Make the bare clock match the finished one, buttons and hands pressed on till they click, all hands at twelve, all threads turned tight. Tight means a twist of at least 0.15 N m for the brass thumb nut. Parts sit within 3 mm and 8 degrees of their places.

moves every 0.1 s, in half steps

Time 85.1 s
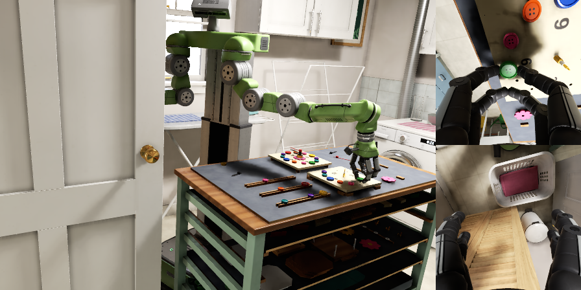C516 R356610686500600500534500406126t518426647i518574647m482574647r482426647e419575723 L646615574516599505466500594022t519519646i518481646m482494642r482506642e579558623

L501506503
L499504504
L499502504
L499504502
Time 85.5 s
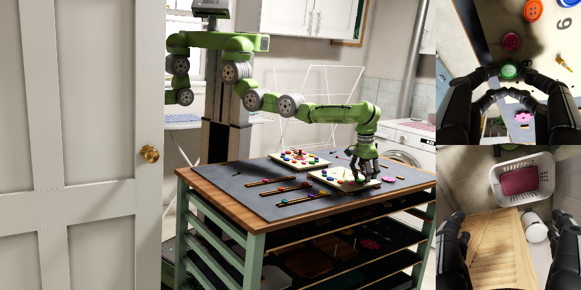C516 R356610686500600500534500406126t518426647i518574647m482574647r482426647e419575723 L646617574516599505466500594022t519519646i518481646m482494642r482506642e579559623

L499504502
hold
hold
hold
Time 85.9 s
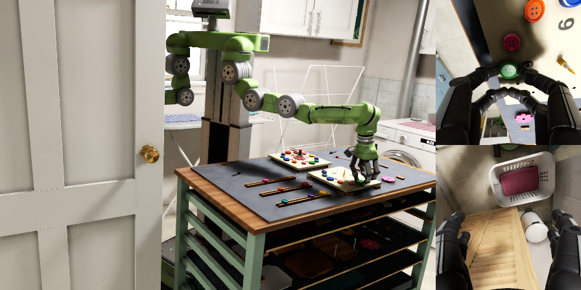C516 R357610686500600500534500406126t518426647i518574647m482574647r482426647e419575723 L646617574516599505466500594022t519519646i518481646m482494642r482506642e579559623

L499496504t500494498i500509497m500502499r500498499
Lt500501500i500501500m500501500r500499500
Li500499500m500499500r500501500
L501496503t500501500i500498500m500498500r500502500
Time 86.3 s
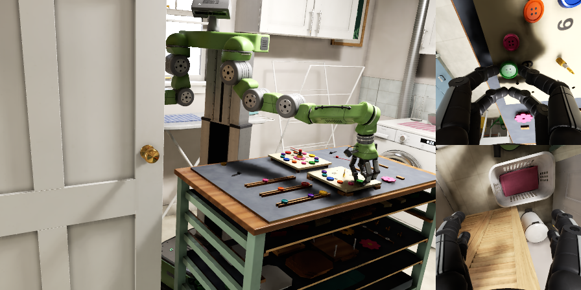C516 R356610686500600500534500406126t518426647i518574647m482574647r482426647e419575723 L646617574516599505466500594026t519521646i518479647m482493642r482507642e579559623

L501492503t500502500i500498500m500497500r500503500
L501486504t500503500i500498500m500497500r500503500
L501482504499500504500t500503500i500497500m500497501r500503501
L504480506498500506500t500501500i500498500m500491502r500509502
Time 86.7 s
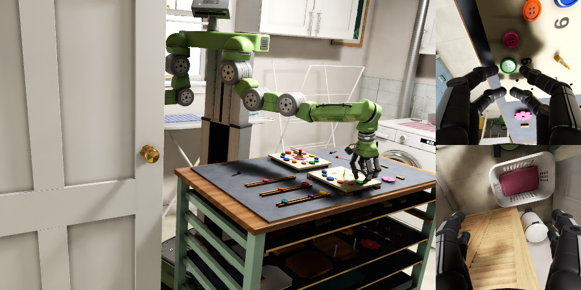C516 R356610686500600500534500406126t518426647i518574647m482574647r482426647e419575723 L646615574515599505466500594031t519524646i518477647m482490642r482510642e579558623

L505484504498500506500i500499500m500489503r500511503
Lm500489503r500511503
hold
Lm500496502r500504502
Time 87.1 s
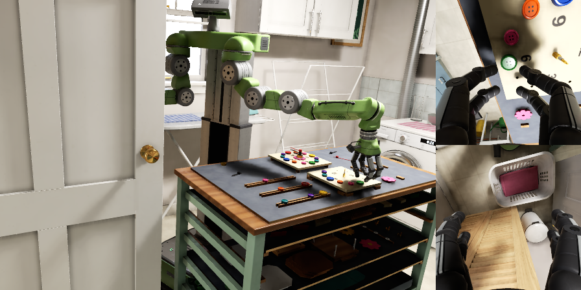C516 R357610686500600500534500406126t518426647i518574647m482574647r482426647e419575723 L646613574513599505466500594031t519524646i518476647m482478646r482522646e581555623

Lt500497500i500503500m500500501r500500501
Lt500495500i500505500m500503501r500497501
L499500504i500505500m500504500r500496500
Lt500495500i500505500m500505500r500495500
L501502503t500495500i500505500m500505500r500495500
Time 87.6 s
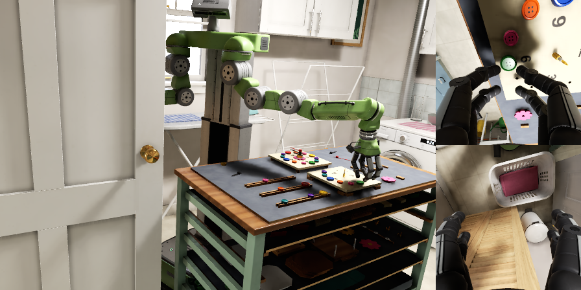C516 R356610687500600500534500406126t518426647i518574647m482574647r482426647e419575723 L646614574513599505466500594021t519518646i518481647m482481647r482519646e581555623

L501500503t500495500i500505500m500505500r500495500
Lt500495500i500505500m500505500r500495500
L499500504t500495500i500505500m500505500r500495500
Lt500495500i500505500m500505500r500495500
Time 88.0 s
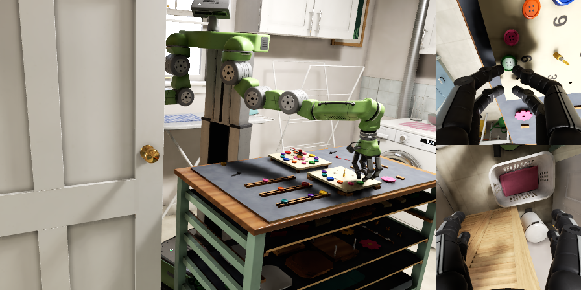C516 R356610686500600500534500406126t518426647i518574647m482574647r482426647e419575723 L647614574513599505466500594010t519512646i518487647m482487647r482513647e581555623

L499500504t500495500i500505500m500505500r500495500
L499502502t500495500i500505500m500505500r500495500
L499518502t500495500i500505500m500505500r500495500
L499532502i500505500m500505500r500495500
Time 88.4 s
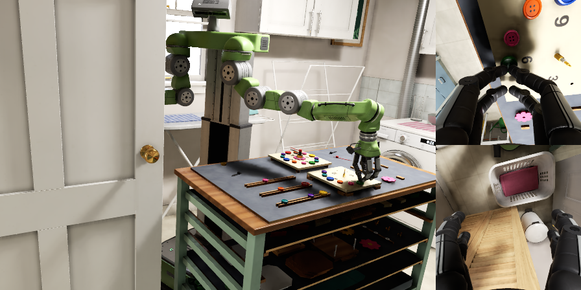C516 R356610687500600500534500406126t518426647i518574647m482574647r482426647e419575723 L647615574513599504466501594000t519507647i518492647m482492647r482508647e581556623

L498542506t500497499i500505498m500505498r500495498
L498552506t500491496i500512494m500512494r500488494
L499552504t500487493i500519490m500518490r500482490
Lt500488495
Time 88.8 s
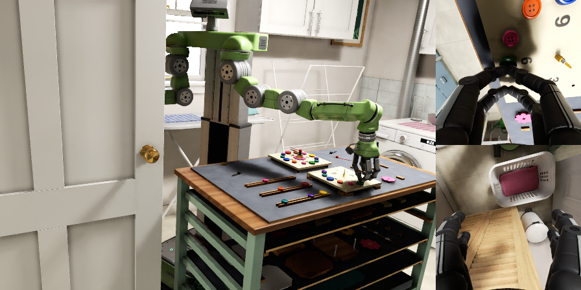C516 R355611688500600499534499406126t518426647i518574647m482574647r482426647e419575722 L646616575513599502466502594000t519504645i518493645m482494646r482506646e581556623

L500550500i500519492
L500550500504498499500
hold
hold
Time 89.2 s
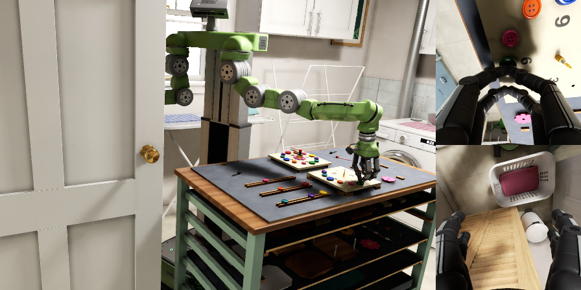C516 R356611687500600499534499406126t518426647i518574647m482574647r482426647e419575722 L646616575513599502466502594000t519504645i518493645m482495646r482505646e582556623

L500528500t500489496i500518493
L498508499t500498499i500508497m500506496r500494496
L490492499t500516501i500489500m500487500r500513500
L479478499t500527501i500475501m500474501r500526501
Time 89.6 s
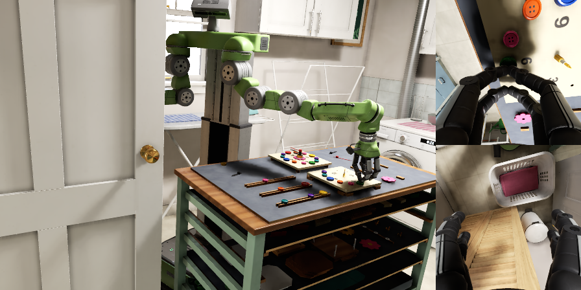C516 R357610686500600500534500406126t518426647i518574647m482574647r482426647e419575722 L646616574512599504466500594000t519507645i518493645m482493645r482507645e580556623

L463466502t500526501i500474501m500474501r500526501
L449464506m500481501r500519501e465520509
L435482505501500498500e457534508
L425498501
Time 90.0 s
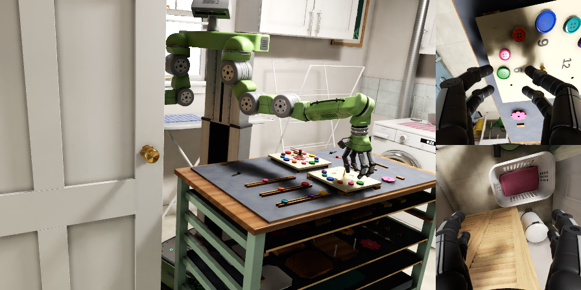C516 R356610687500600500534500406126t518426647i518574647m482574647r482426647e419575723 L636610574514599504466501594048t519532646i518468646m482468647r482532647e573561625

L420508499503500499500
L420508499503500499500
L418508499503500499500
L417506501501500498500
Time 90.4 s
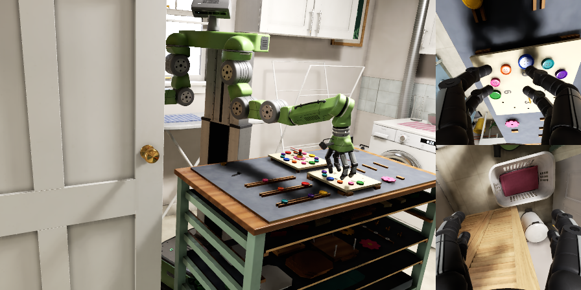C516 R357610686500600500534500406126t518426647i518574647m482574647r482426647e419575723 L620612573516599505466501594050t519533646i518467646m482467647r482533647e562567628

L417506501501500498500
L419508501
L426510500502500501500
L435512498
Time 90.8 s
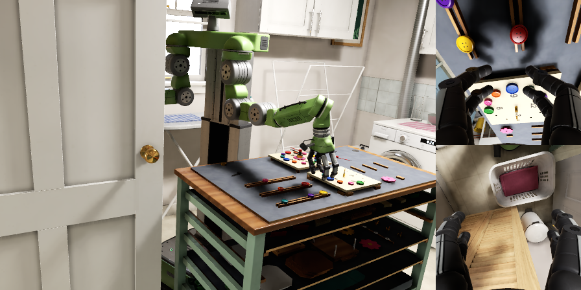C516 R356610687500600500534500406126t518426647i518574647m482574647r482426647e419575723 L603613573518598505466501594050t519533646i518467646m482467647r482533647e551572632

L443512499502500501500
L453510501
L471506503500500500500
hold
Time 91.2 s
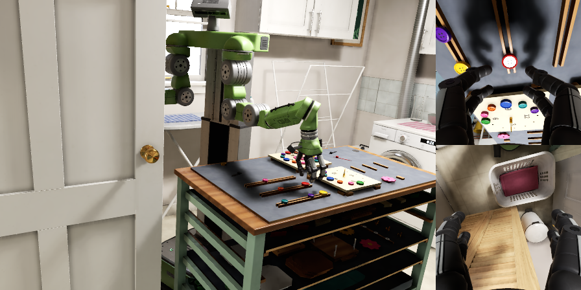C516 R356610686500600500534500406126t518426647i518574647m482574647r482426647e419575723 L594616573518598506466500594050t519533646i518467646m482467647r482533647e546573634

hold
hold
hold
L501518503t500498500i500502500m500503500r500497500
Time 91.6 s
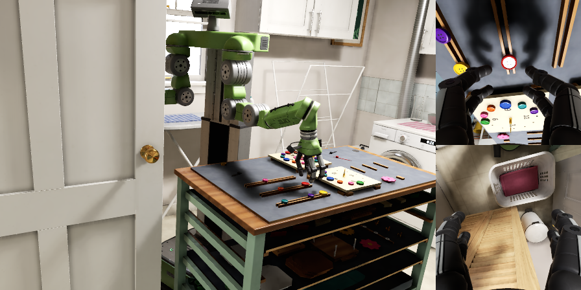C516 R356610687500600500534500406126t518426647i518574647m482574647r482426647e419575723 L594616573518598506466500594050t519533646i518467646m482467647r482533647e546573634

L501534504t500492500i500508500m500508500r500492500
L501532504t500488500i500512500m500512500r500488500
L499520502t500488500i500512500m500512500r500488500
Lt500498500i500501500m500502500r500498500
